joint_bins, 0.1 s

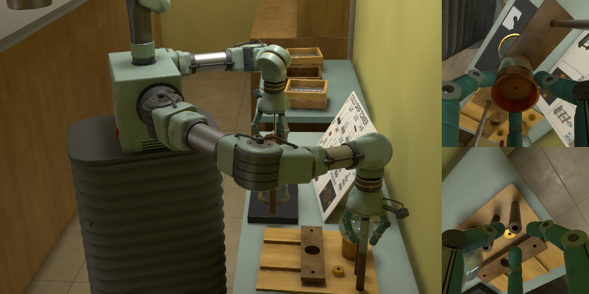R joints 98 73 -104 90 -118 99 -14, 453 -510 148, 0 0 -100, -100 0 0, 31, tips 0 -23 147, 21 12 146, -20 12 146. L joints 88 6 -76 108 -135 130 101, 385 -47 230, 0 0 -100, 69 73 0, 52, tips 0 34 146, 29 -17 146, -30 -17 146. Torso joints 326. Base. Camera -118 -1537 933, 20 88 -42, 97 -24 -4

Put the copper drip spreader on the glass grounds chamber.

124 128 128 127 129 124 129 56 128 128 128 128 128 128 128 128 128 128 128 128 128 128 128 128 69 128 134 130 134 125 130 123 125 130 128 128 128 128
